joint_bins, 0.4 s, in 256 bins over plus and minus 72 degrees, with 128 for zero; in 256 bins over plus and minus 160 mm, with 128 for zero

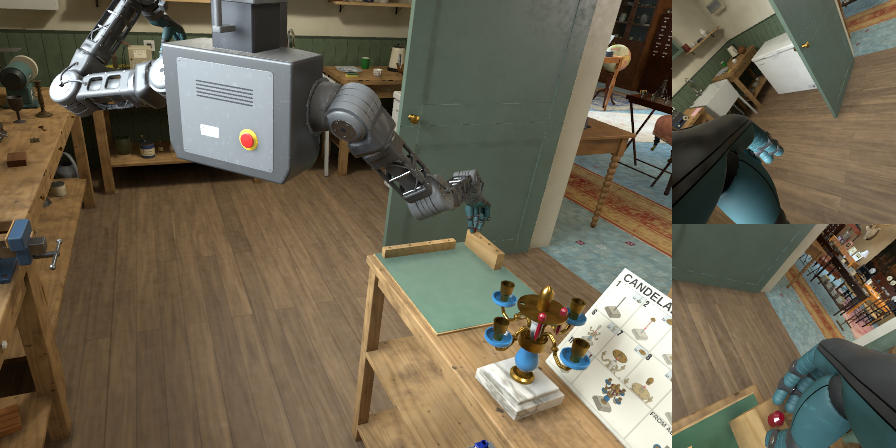R joints 31 31 -19 57 16 -50 18, 649 -485 86, -5 -16 -99, 96 -26 0, 25, tips 15 27 124, 24 66 125, 7 67 125, -10 41 66. L joints -35 69 84 124 90 -102 13, 325 501 572, 0 0 -100, -100 0 0, 96, tips 15 12 123, 21 -106 124, 4 -106 125, -13 -107 122. Torso joints 564. Base. Camera -964 -666 861, 81 36 -46, 43 -90 6

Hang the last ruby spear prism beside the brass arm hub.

127 128 128 129 127 129 128 32 128 134 128 128 123 128 128 122 128 128 128 128 128 128 128 128 128 128 128 255 128 128 128 128 128 128 128 128 128 128 128 128 128 128 128 128
